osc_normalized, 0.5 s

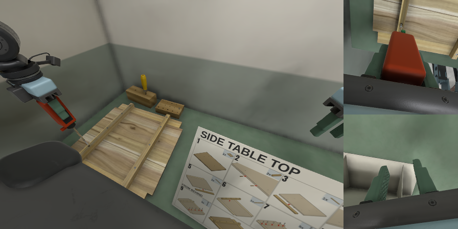R 540 -250 265, 1 0 -100, 34 -94 0, 40. L 293 487 249, -1 0 -100, 0 -100 0, 42. Base. Head 25 45. Camera 185 35 529, 64 30 -71, 42 -91 0

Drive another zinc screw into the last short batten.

[0.000, 0.000, 0.000, 0.000, 0.000, 0.000, 0.27, -0.001, -0.001, -0.203, 0.000, 0.000, 0.000, 0.42, 0.000, 0.000, 0.000, 0.000, 0.000]
